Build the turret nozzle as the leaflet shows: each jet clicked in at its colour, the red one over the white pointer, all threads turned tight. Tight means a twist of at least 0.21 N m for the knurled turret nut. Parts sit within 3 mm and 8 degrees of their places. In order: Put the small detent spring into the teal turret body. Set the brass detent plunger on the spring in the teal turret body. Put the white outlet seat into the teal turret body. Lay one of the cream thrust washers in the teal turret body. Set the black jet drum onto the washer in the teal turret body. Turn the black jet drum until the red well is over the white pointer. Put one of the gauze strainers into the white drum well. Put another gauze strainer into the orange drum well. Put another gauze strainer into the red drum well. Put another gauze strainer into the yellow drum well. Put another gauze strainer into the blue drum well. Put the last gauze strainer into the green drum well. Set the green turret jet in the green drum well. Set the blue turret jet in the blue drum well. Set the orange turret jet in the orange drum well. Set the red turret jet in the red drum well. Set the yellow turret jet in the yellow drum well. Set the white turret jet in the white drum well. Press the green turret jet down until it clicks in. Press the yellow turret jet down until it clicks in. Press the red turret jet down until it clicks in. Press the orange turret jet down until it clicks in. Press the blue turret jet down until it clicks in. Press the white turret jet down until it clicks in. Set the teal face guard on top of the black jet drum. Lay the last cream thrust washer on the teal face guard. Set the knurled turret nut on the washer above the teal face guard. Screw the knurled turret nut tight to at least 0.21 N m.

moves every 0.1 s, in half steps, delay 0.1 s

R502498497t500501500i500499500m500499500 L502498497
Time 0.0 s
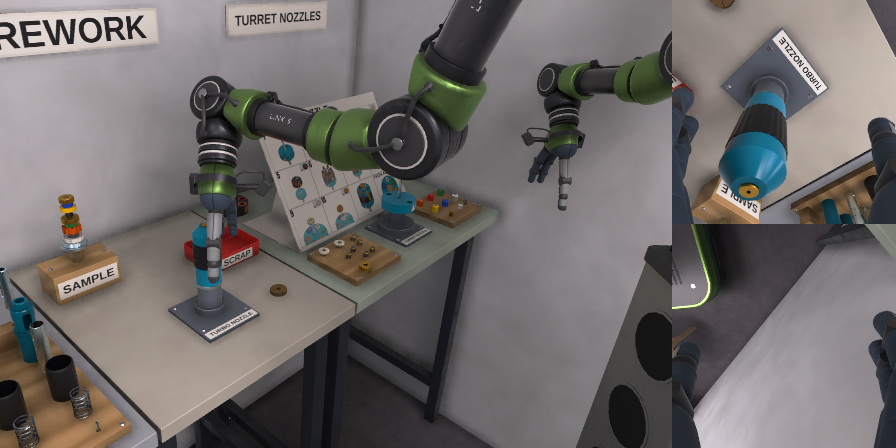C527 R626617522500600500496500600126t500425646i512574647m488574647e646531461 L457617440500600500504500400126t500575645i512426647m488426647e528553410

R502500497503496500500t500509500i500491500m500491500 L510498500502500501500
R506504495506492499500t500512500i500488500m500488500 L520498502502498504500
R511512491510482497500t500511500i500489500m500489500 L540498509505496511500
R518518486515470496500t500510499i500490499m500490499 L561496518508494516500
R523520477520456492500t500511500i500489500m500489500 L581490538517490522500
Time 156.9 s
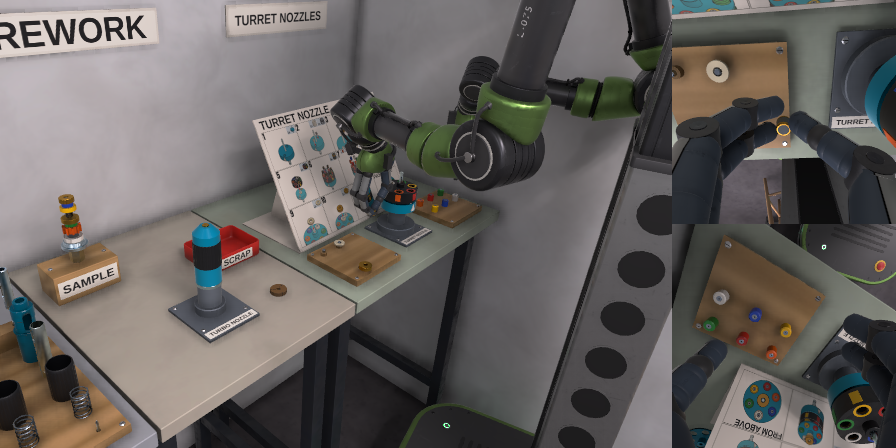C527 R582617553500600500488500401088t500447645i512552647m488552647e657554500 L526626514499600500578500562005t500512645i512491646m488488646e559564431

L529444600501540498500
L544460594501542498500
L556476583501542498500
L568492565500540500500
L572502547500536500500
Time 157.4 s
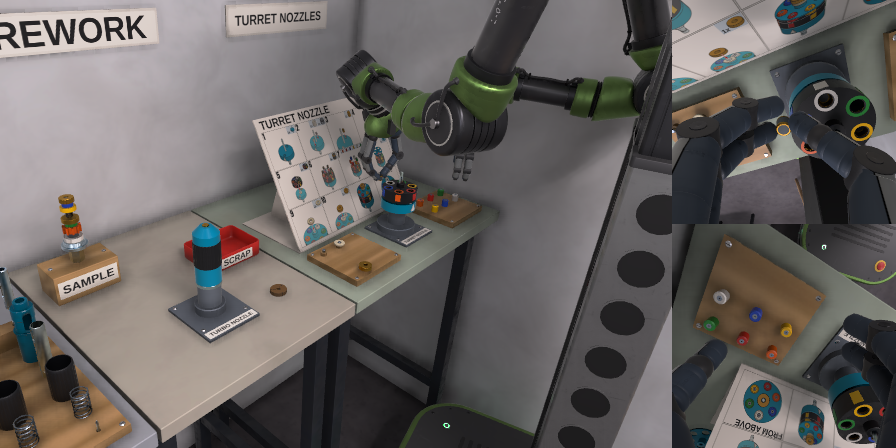C527 R581617554500600500488500401088t500447645i512552647m488552647e657554500 L533615537500600500595500532005t500512645i512491645m488488646e552558454

L565508528500530500500
L550508515501522498500
L529506506501514498500
hold
hold
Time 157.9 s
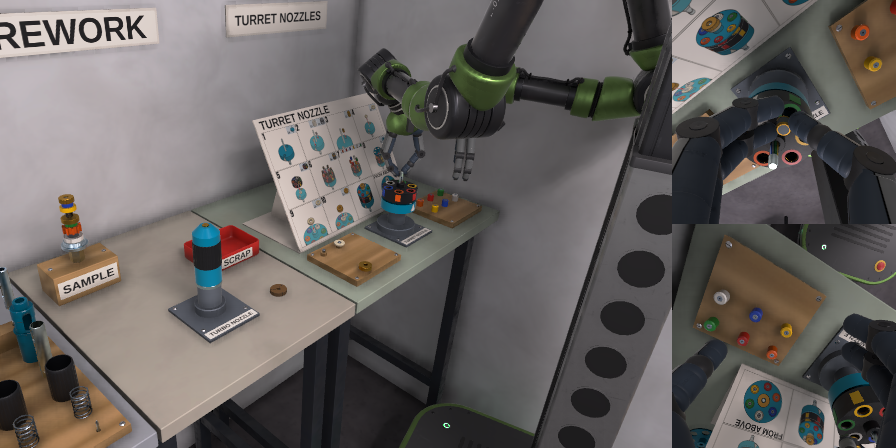C527 R582617554500600500488500401088t500447645i512552647m488552647e657554500 L545617543500600500599500514005t500512645i512491645m488488646e553556458

L501498498
hold
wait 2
L503506497
L505514497
L505518497
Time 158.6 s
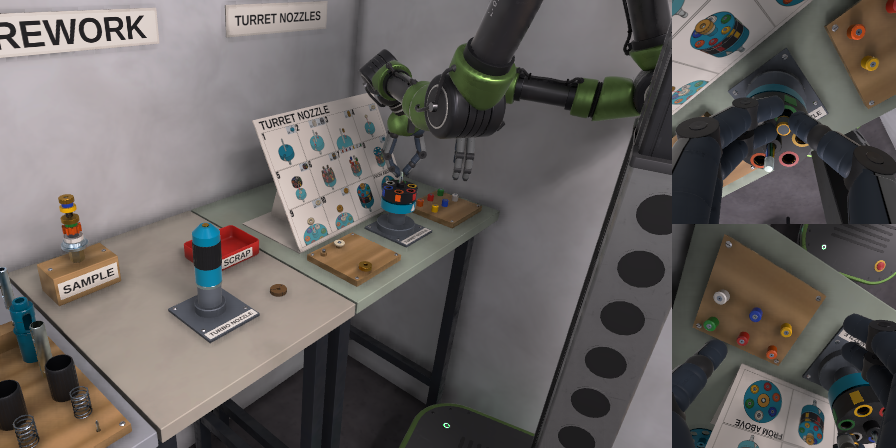C527 R582617554500600500488500401088t500447645i512552647m488552647e657554500 L545618543500600500599500514005t500512645i512491645m488488646e553556458

L503516497t500499500m500502499
L501510498m500501500
Lt500501500i500499500m500499500
Lt500502500i500497500m500498500
Lt500503500i500496500m500497500
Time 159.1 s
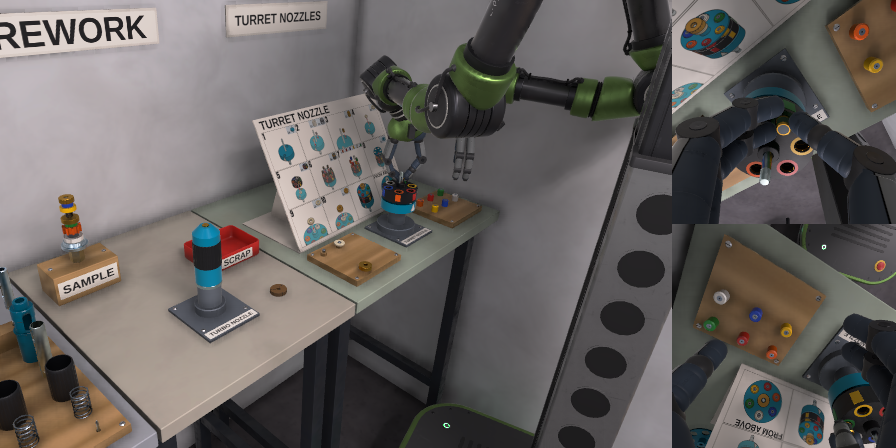C527 R581617554500600500488500401088t500447645i512552647m488552647e657554500 L545620543500600500599500514007t500513645i512491645m488487647e553556459

Li500497500
Li500496501m500498500
Lt500501500
Lt500501500i500497501m500499500
Lt500501500
hold
Li500499500
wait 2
R498504509500506500500t500510500i500492500m500492500 L500482497500498500500
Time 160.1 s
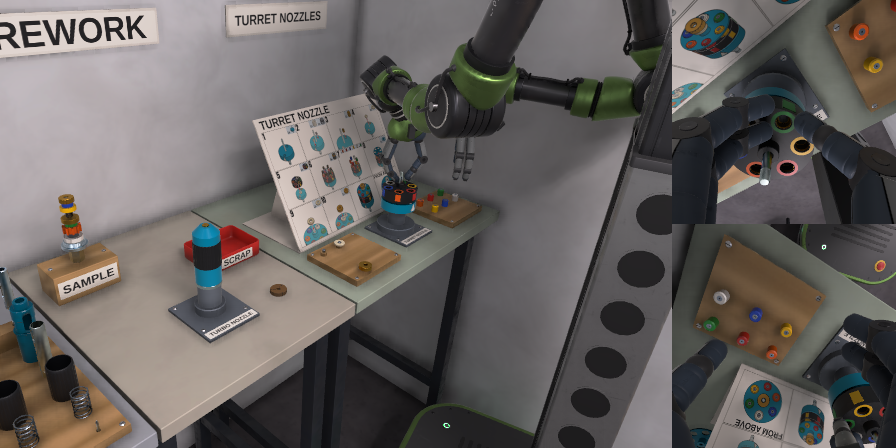C527 R581617554500600500488500401088t500447645i512552647m488552647e657554500 L545620543500600500599500514015t500516645i512484646m488484647e553556459

R494512523500512500500t500513500i500488500m500488500 L497466495
R488528542500522500500t500513500i500488500m500488500 L480450486500494500500
R485542558501530498500t500512500i500488500m500488500 L461444475500488500500
R488556573501536498500t500512500i500488500m500488500 L445452460500482500500
R493562583503538500500t500512500i500488500m500488500 L441468443500478500500
